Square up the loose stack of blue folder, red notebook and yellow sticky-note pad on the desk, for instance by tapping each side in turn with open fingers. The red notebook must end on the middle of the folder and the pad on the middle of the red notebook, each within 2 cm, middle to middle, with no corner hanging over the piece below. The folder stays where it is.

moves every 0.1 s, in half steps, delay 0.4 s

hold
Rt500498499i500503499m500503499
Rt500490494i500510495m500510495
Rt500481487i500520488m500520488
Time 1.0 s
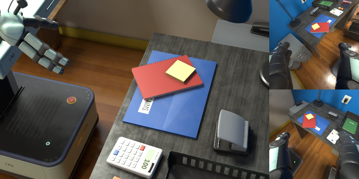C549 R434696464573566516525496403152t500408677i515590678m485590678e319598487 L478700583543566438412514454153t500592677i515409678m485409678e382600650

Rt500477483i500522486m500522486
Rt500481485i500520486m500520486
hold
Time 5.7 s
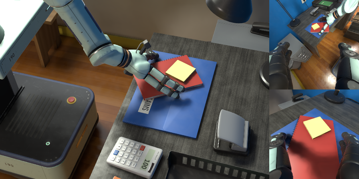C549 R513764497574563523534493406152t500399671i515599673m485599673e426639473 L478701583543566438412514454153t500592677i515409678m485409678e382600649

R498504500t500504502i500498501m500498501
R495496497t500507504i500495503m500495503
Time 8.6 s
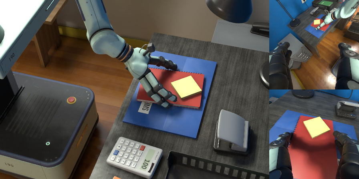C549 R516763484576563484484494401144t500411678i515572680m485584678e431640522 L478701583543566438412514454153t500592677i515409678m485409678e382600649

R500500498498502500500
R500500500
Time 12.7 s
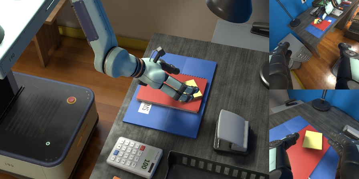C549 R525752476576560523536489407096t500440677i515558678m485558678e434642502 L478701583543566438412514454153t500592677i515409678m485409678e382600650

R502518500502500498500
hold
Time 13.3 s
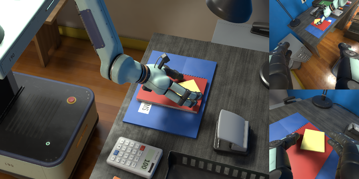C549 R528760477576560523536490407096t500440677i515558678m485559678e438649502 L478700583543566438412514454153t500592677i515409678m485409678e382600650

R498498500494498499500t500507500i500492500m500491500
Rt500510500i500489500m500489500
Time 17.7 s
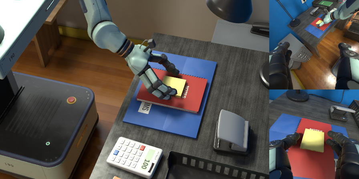C549 R516759483576560475478488403092t500439676i515554678m485554678e429650546 L478701583543566438412514454153t500592677i515409678m485409678e382600650

R447434497503490503500t500491501i500511500m500512500
R433438496504490501500t500488500i500512500m500512500
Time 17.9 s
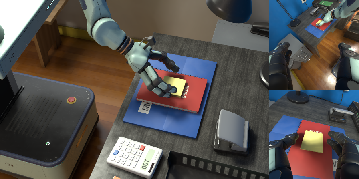C549 R516755483576560476479487403096t500437676i515555678m485556678e427649547 L478701583543566438412514454153t500592677i515409678m485409678e382600650

R427442496504490501500t500489500i500512500m500512500
R425448496503488503500t500489500i500512500m500511500
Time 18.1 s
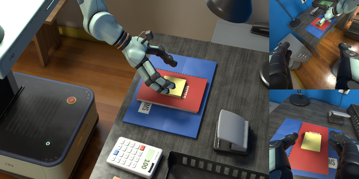C549 R514749483576561478482489402103t500435676i515561678m485560678e424645549 L478700583543566438412514454153t500592677i515409678m485409678e382600650

R423452497505488503500t500489500i500511500m500511500
R423458495505490503500t500490500i500511500m500511499
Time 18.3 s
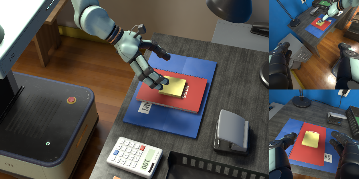C549 R507742483577561482485490402116t500429677i515567678m485568679e420638548 L478701583543566438412514454153t500592677i515409678m485409678e382600649

R427460496503490503500t500493500i500508500m500509500
R439470497503492503500i500507500m500507500e449446452
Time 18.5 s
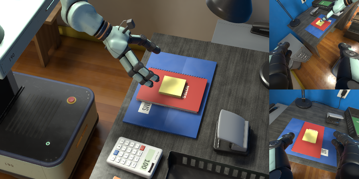C549 R499736483577562486489491401130t500422677i515575678m485575679e414630545 L478701583543566438412514455153t500592677i515409678m485409678e382600649

R455478498504494501500t500497500e460460458
R476490497502496500500m500501500
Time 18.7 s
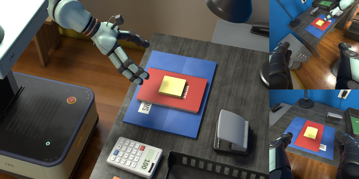C549 R491731482577563490493493401145t500415677i515582678m485582679e409622540 L478701583543566438412514455153t500592677i515409678m485409678e382600649

hold
R500500500
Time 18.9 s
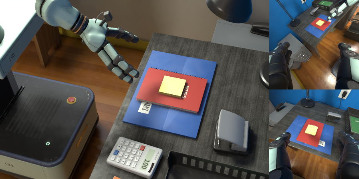C549 R483727482577564493496494400152t500410677i515588678m485589678e402615536 L478701583543566438412514455153t500592677i515409678m485409678e382600649

hold
hold
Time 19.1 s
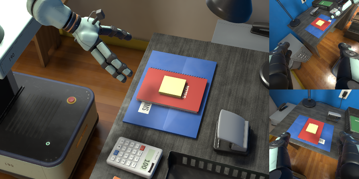C549 R479725482577564495498495400152t500409677i515591678m485591678e398610532 L478700583543566438412514454153t500592677i515409678m485409678e382600650

hold
hold
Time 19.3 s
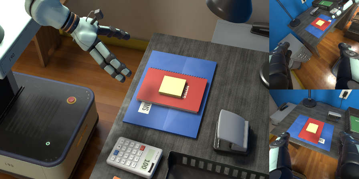C549 R479725482577564496499495400152t500408677i515591678m485590678e397610531 L478701583543566438412514454153t500592677i515409678m485409678e382600650

hold
hold
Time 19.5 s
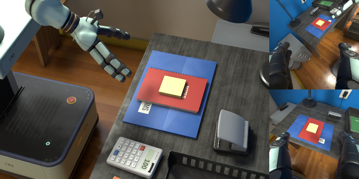C549 R479725482577564496499495400152t500408677i515591678m485590678e397610531 L478700583543566438412514454153t500592677i515409678m485409678e382600650

hold
hold
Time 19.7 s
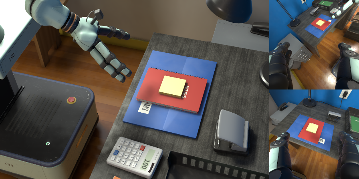C549 R479725482577564496499495400152t500408677i515591678m485590678e397610531 L478701583543566438412514454153t500592677i515409678m485409678e382600650

hold
hold
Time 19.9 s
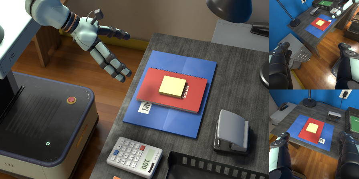C549 R479725482577564496499495400152t500408677i515591678m485590678e397610531 L478701583543566438412514454153t500592677i515409678m485409678e382600650

done
